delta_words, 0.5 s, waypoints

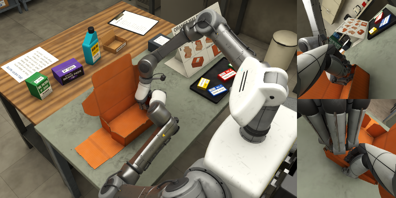R 3 1050 949, 34 92 22, -61 39 -69, 8, tips 17 40 133, 25 65 134, 6 64 133, -11 46 60. L 36 986 892, -17 89 42, -20 39 -90, 0, tips 17 -43 133, 26 -53 135, 6 -53 135, -11 -52 131. Base. Camera 1087, 0 73 69, 100 1 0

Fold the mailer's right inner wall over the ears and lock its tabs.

R right 1 down 3 away 1 tipright 1 close 8t495506498i501500500m500497499r500500500 L down 9 tipnear 1t500498499i500500500m500500500r500500500 B500500500
